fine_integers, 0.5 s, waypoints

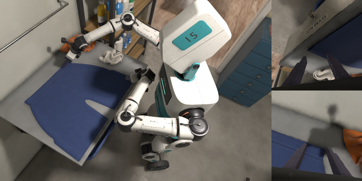R 701 -382 213, 49 -19 -85, -36 -93 0, 65. L 262 -246 214, 22 -58 -79, 93 37 -1, 65. Base. Camera 436 504 1201, -16 -53 -83, -99 11 12
70082,-38241,21256,28761,-5408,8222,6502,26222,-24585,21400,14344,21088,-5008,6499,0,0,0

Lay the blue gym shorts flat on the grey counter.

70160,-38373,19068,28700,-5525,8263,6502,26191,-24603,21336,14346,21078,-5007,6499,-16,0,1
